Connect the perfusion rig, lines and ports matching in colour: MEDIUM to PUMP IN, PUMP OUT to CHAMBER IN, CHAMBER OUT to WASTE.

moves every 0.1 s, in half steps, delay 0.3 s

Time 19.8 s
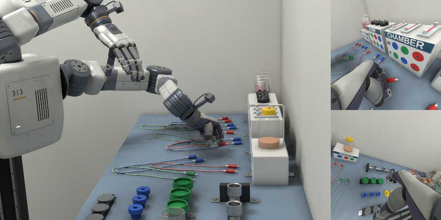C515 R467573609500600500578500437096t515488623i521606624m504606625r487607622l472604602e396541561 L535649681538591481455500411001t518465606i519442607m506456566r490459558l479460553e485605746

L509500610500490500500m500500502r500501502l501500502
L509500610500490500500m500500502r500500502
L509498608500490500500m500500502l501500502
L509500608500490500500m500500502
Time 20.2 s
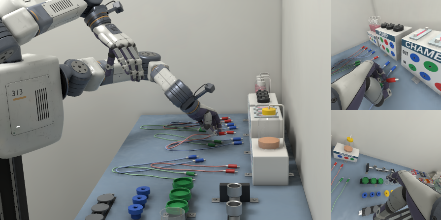C515 R467572610500600500578500437096t515488623i521606624m504606625r487607622l472604602e397541561 L536647701539591483460500408000t518464606i519442607m506456569r490459561l478460555e476593758

L511500608500492500500r500500501
L511502608500492500500t499503500i499497500e449456522
L510504602500492500500e455468519
L506516579500494500500m500500503r500501503l500501502
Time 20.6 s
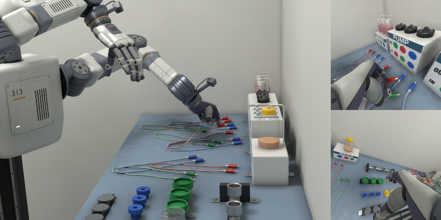C515 R467572610500600500578500437096t515488623i521606624m504606625r487607622l472604602e396541561 L538647724540590486466500406000t518464606i519442607m506456571r490459563l479460557e463579768

L504524553t500502501i500498501m500500502r500500502l500500502
L501520524m500500502r500500502l500500502
L501506506i500499500l500500501
hold
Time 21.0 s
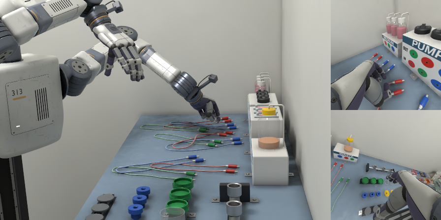C515 R467572610500600500578500437096t515488623i521606624m504606625r487607622l472604602e397541561 L540649743541590487471500404004t517467606i518439608m506457573r490460565l479461558e454571771

hold
L503508478500502500500t500503500i499497500
L505518456500506500500
L509524447500508500500
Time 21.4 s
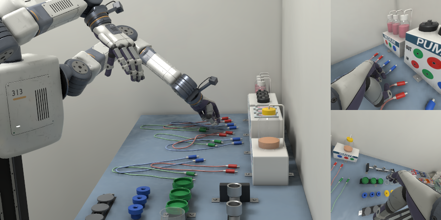C515 R467572610500600500578500437096t515488623i521606624m504606625r487607622l472604602e397541561 L540651745541590488471500404005t517468607i518438608m506457574r490459566l479461560e454571771

L508526455500508500500
L506528470
L503528488
L502516498
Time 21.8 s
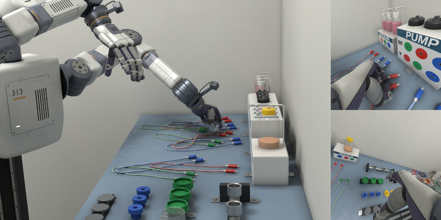C515 R467573610500600500578500437096t515488623i521606624m504606625r487607622l472604602e397541561 L541654737540590486467500406010t517470607i517435608m506456574r490459566l479461560e458574770

hold
L500500500
Lt500495500i501505500
hold
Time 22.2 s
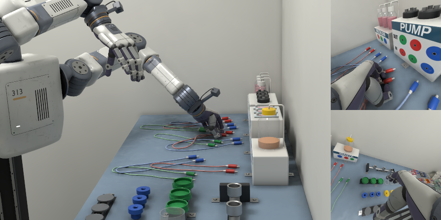C515 R467572610500600500578500437096t515488623i521606624m504606625r487607622l472604602e397541561 L542659734540590485466500406010t517471607i517435608m506456574r490459566l479461560e461578769

Li501505500
Li500505500
Lt500499500i500505500
Lt500503500i500505500
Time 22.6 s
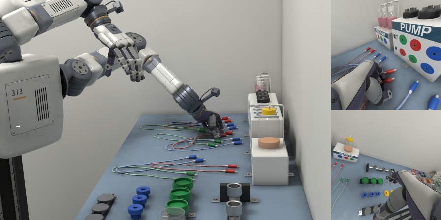C515 R467572610500600500578500437096t515488623i521606624m504606625r487607622l472604602e397541561 L542659734540590485466500406004t517467607i518439608m506456574r490459566l479461560e461578769

Lt500502499i500501499
Lt501497498i501504498m500500499r500500499l500500499
Lt501494497i501505497m500500497r500500497l500500497
Ll501500497
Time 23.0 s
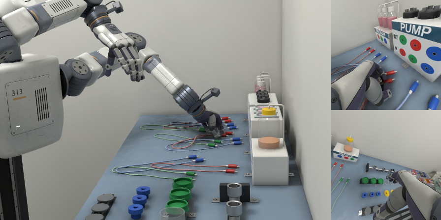C515 R467572610500600500578500437096t515488623i521606624m504606625r487607622l472604602e397541561 L542659734540590485466500406002t517467607i518444609m507457574r490459566l479461560e461578769

Lt500495498m500500497r500500497
Lt500495498i501506497m500500497r500500497l501499498
Lt500494498m500500497l500500498
Lm500500497r499500497l500500498
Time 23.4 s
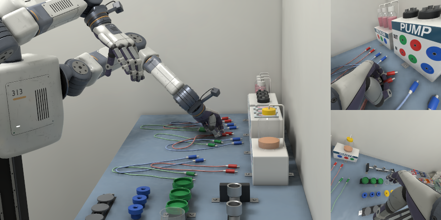C515 R467572610500600500578500437096t515488623i521606624m504606625r487607622l472604602e397541561 L542659734540590485466500406000t518466606i519444608m507456571r490459563l479461557e461578769

Lm500500497r499500497l500500498
Lt500493497i501507496m500500497l500499498
Lm500500497r500499497l500499498
Lm500500497l500499498
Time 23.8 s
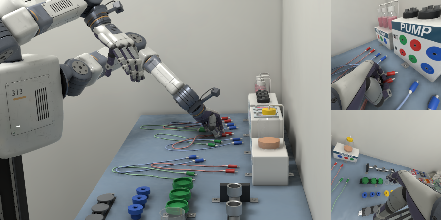C515 R467572610500600500578500437096t515488623i521606624m504606625r487607622l472604602e397541561 L542659734540590485466500406000t518465606i519444608m507456568r490459560l479460555e461578769

Lm500499498l500499498
Li502508496r500499499
Lt501492497m500499499
Lt501492496r500499499
Li501509495r500499499
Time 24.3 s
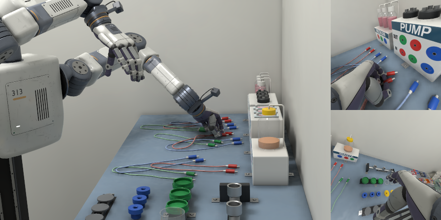C515 R467572610500600500578500437096t515488623i521606624m504606625r487607622l472604602e397541561 L542659734540590485466500406000t518465606i519444608m507456563r490459557l478459552e461578769

hold
Lt501491496
hold
hold
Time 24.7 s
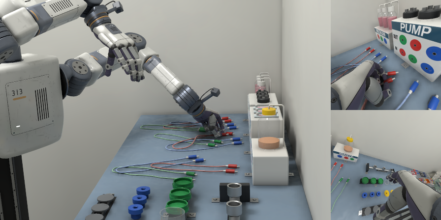C515 R467572610500600500578500437096t515488623i521606624m504606625r487607622l472604602e397541561 L542659734540590485466500406000t518465606i520444609m507455563r490458556l478459551e461578769

Lt501491495
Li502510494
Lt501490495
hold
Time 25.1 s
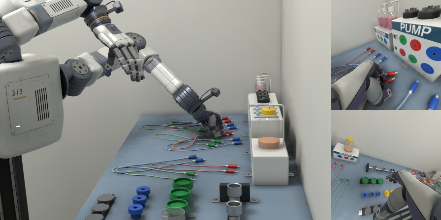C515 R467572610500600500578500437096t515488623i521606624m504606625r487607622l472604602e397541561 L542659734540590485466500406000t518465607i519444609m507455563r490457556l478459551e461578769

hold
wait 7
L500476496
L499450492500502500500
L496428485
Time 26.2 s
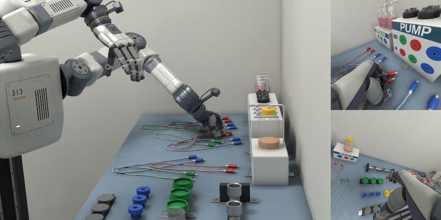C515 R467572610500600500578500437096t515488623i521606624m504606625r487607622l472604602e397541561 L542659734540590485466500406000t518465606i519444609m507455563r490457556l478459551e461578769

L493422477500504500500
L492432453500506500500
L491452428500508500500
L491474406500510500500
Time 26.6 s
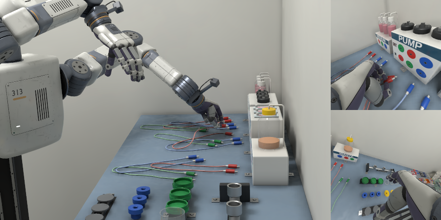C515 R467572610500600500578500437096t515488623i521606624m504606625r487607622l472604602e397541561 L541647732540590485465500406000t518465606i519444609m507455563r490457556l478459551e459575770

L492490398500512500500
L493500396500512500500
L492506398500512500500
L496518403500512500500
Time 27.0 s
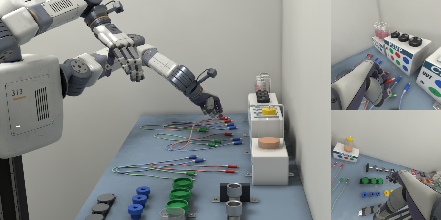C515 R467572610500600500578500437096t515488623i521606624m504606625r487607622l472604602e397541561 L539638716539590482459500409000t518465606i519444609m507455563r490457556l478459551e462578768

L501534409500512500500
L506550418500510500500
L509560429500508500500
L508560449
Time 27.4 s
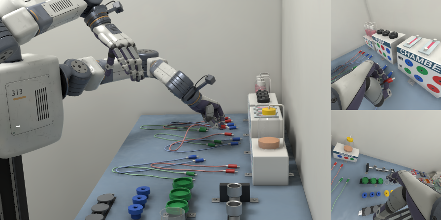C515 R467572610500600500578500437096t515488623i521606624m504606625r487607622l472604602e397541561 L538641695537590479451500413000t518465606i519444609m507455563r490457556l478459551e474591760

L506556468500502500500
L504544486
L502536496t501492496i502508495
L500520500t500497499i500503499
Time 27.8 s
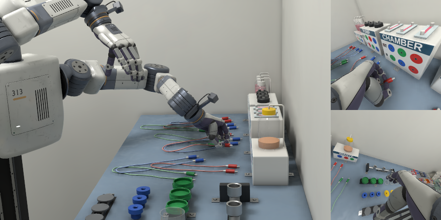C515 R467573610500600500578500437096t515488623i521606624m504606625r487607622l472604602e397541561 L540653681536591478447500415000t518465606i519444609m507455563r490457556l478459551e483603749

Lt500501500i500499500
L500502500t500504500i499497500
Lt500506500i499495499
Lt500508500i499490499m500501505r500500503l500500503
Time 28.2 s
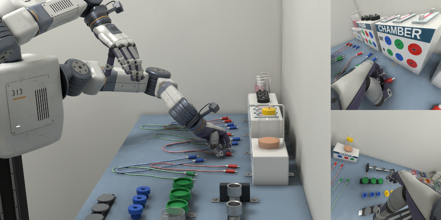C515 R467572610500600500578500437096t515488623i521606624m504606625r487607622l472604602e397541561 L541659680536590478447500415000t518465606i519444609m507455563r490457556l478459551e484607747

Lt499504500i499493499m500501506r500501504l500501503
Lt499500500m500500506r500502507l501502506
L500498500t500498500m500500506r500501504
L498490502i500501500m499500505r500499504l500500503
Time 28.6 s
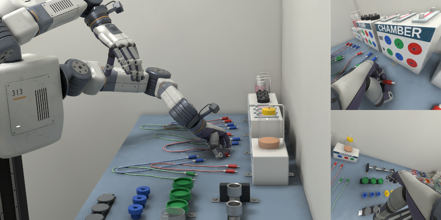C515 R467573610500600500578500437096t515488623i521606624m504606625r487607622l472604602e397541561 L541659680536591478447500415011t518472606i518437608m507456565r490458557l478459552e484607747

L498484502t499506500i499494500m499501504r500500502l500500502
L498488502t498513502i498488500r500500502l500500502
Lm500500502l501501502
Lt499507500i499493500r500501501
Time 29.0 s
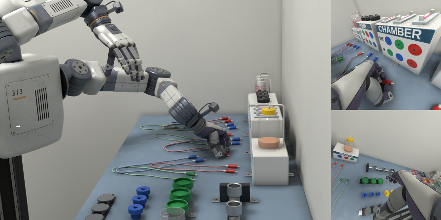C515 R467572610500600500578500437096t515488623i521606624m504606625r487607622l472604602e397541561 L540658680536591478447500415011t518471606i517435608m506456572r490458563l478460557e484607747

L500500500r500501501
hold
L500498502
L496486503
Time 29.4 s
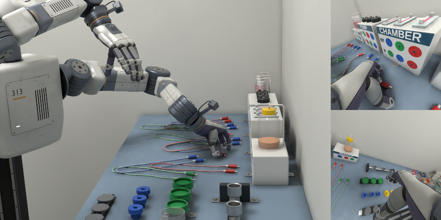C515 R467572610500600500578500437096t515488623i521606624m504606625r487607622l472604602e397541561 L540657680536591478447500415029t516483608i516423608m506456574r490459565l479461559e483606747

L489472507
L483458510
L480456512
L487470508
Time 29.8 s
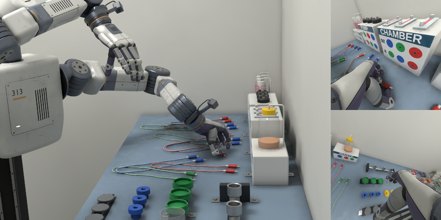C515 R467572610500600500578500437096t515488623i521606624m504606625r487607622l472604602e397541561 L539655681536591478447500415029t516483607i516423608m506456575r490460566l479461560e483606748

hold
hold
hold
L500500530500496500500t501494500i501506500
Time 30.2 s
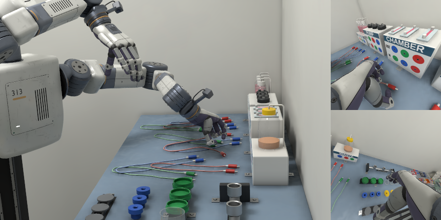C515 R466572610500600500578500437096t515488623i521606624m504606625r487607622l472604602e397541561 L536648683536591478447500415029t516483607i516423608m506456575r490460566l479461560e482602751

L500498563500492500500t502487499i502512500
L499496587498488500500i502512500
L500498597498486500500i501508500
L502498601500484500500t500497500i500505500
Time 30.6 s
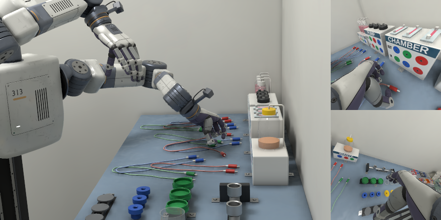C515 R467573609500600500578500437096t515488623i521606624m504606625r487607622l472604602e397541561 L536648687536591479448500414025t516481607i516426608m506456575r490460566l479461560e481601752

L501498603502484500500t500498500e446438544
L501496603500484500500t499505500i500502499
L501496603500484500500t500501499i501506498m500500498r500500499l500500499
L501500603500484502500t500499500i500501500m500500499r500500501l500499500
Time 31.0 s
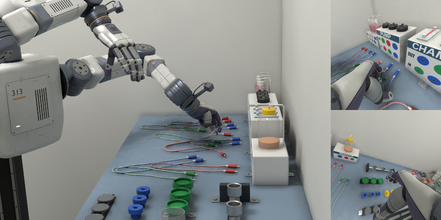C515 R467572610500600500578500437096t515488623i521606624m504606625r487607622l472604602e397541561 L537647707539590482457500410009t518470606i518436608m506456575r490460566l479461560e471587763

L500504599500486502500t501496499i501503499m500500499r500500499l500500499
L501514577500492500500t500497501i499498501m500500501r500500501l500500501
L500524552502496500500t500498499i500502499l500501500
L501520526t500499501i499498501l500500501
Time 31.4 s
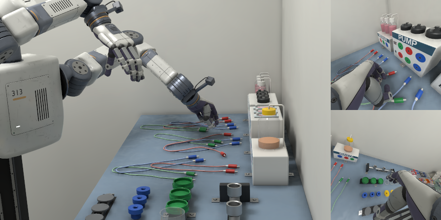C515 R467572610500600500578500437096t515488623i521606624m504606625r487607622l472604602e397541561 L537647729540590486468499405007t517470606i518440607m506457573r490460566l479461559e460575769

L501508508
hold
hold
hold
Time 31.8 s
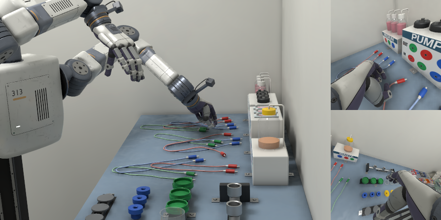C515 R467572610500600500578500437096t515488623i521606624m504606625r487607622l472604602e396541561 L537651739540591488471500404005t518468606i518439607m506457574r490460566l479461560e455571770

hold
L521508493500504500500t500503500i500498500
L540518485498508500500
L546526484498510500500
L542528487500510500500
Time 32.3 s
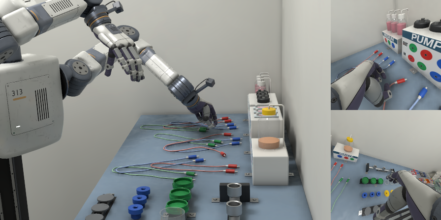C515 R467572610500600500578500437096t515488623i521606624m504606625r487607622l472604602e397541561 L537651739540591488471500404006t518468607i518438608m506457574r490460566l479461560e456571770

L527526491
L511524495500502498500
L502516498
hold
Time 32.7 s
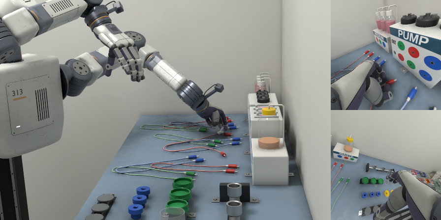C515 R467573610500600500578500437096t515488623i521606624m504606625r487607622l472604602e397541561 L546656736539591484464499407009t518471607i518436608m506457574r490460566l479461560e461576769

hold
Lt500495500i500505500
hold
Li501505500
Lt500498500i501505500
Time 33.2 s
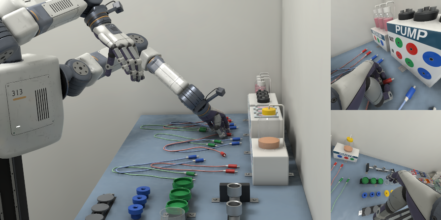C515 R467572610500600500578500437096t515488623i521606624m504606625r487607622l472604602e397541561 L547659735540590484464500407010t518471607i518436608m506457574r490460566l479461560e463578768

Li501505500
Lt500498500i500505500
Lt500501499i500502499
Lt500497497i500503497m500500498r500500498l500500498
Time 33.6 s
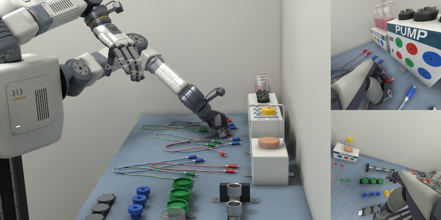C515 R467572610500600500578500437096t515488623i521606624m504606625r487607622l472604602e397541561 L547659735540590484464500407002t518466607i519441608m506457574r490460566l479461560e463578768

Lt501494495i501506495m500500497r500500497l501500497
Lt501492496i501506496m500500497
Lt501493497i501507497m500500497r500500497l501499497
Lt500497499i501504498m500500497r500500497
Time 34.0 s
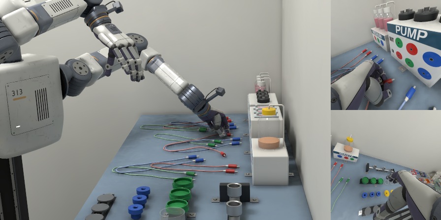C515 R467572610500600500578500437096t515488623i521606624m504606625r487607622l472604602e397541561 L547659735540590484464500407001t517466606i519444608m506457574r490460566l479461560e463578768

Lm500500497l500500498
Li501504498m500500497r500500497l500500498
Lm500500497l500500498
L500496500
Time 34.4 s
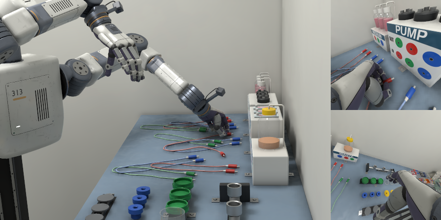C515 R467572610500600500578500437096t515488623i521606624m504606625r487607622l472604602e397541561 L547659735540590484464500407000t518465606i519444608m506456570r491460562l479460556e463578768

L498472498m500500497r499499498l500499498
L497446496
L495424491500502500500
L494414483m500499499r500499499l500499499
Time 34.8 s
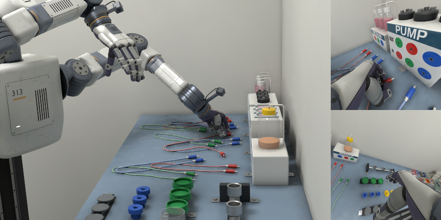C515 R467572610500600500578500437096t515488623i521606624m504606625r487607622l472604602e397541561 L547659735540590484464500407000t518465606i519444608m506456566r491460559l479460554e463578768

L493424459500506500500
L492442431500508500500i501505497r500499499
L493468406500512500500t500495498i501506497r500499499
L497490397500514500500t500496498i501505497
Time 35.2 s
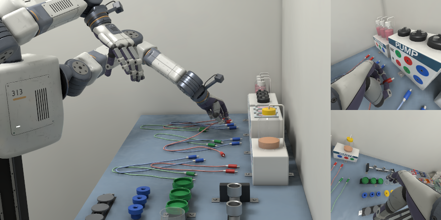C515 R467572610500600500578500437096t515488623i521606624m504606625r487607622l472604602e397541561 L546644733540590484463500407000t518465606i519444608m506456564r490459558l478459552e459574769

L499514395500514500500t500495498i501506497r500499499
L500532401500512500500t500497499i501504498
L502556416500510500500
L504572434500506500500
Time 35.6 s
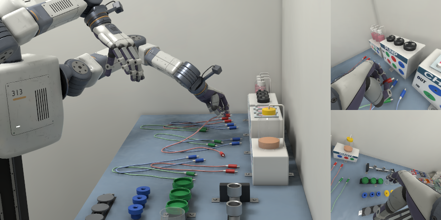C515 R467572610500600500578500437096t515488623i521606624m504606625r487607622l472604602e397541561 L544636715538590481455500410001t518465606i519444608m506455563r490458557l478458552e465580767

L506574454
L506566470498502500500
L504552486
L502540496t500497499i500503498
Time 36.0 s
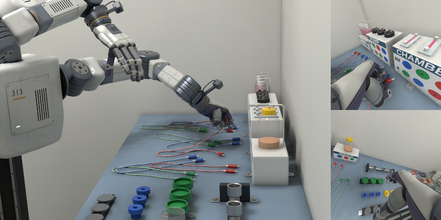C515 R467572610500600500578500437096t515488623i521606624m504606625r487607622l472604602e397541561 L545647697537591479449500414001t518466606i520444608m506455563r490457556l478458551e476594758

L500522500t500499499i500501499
Lt500501500i500499500
Lt500504500i500497500
Lt500506500i500495500
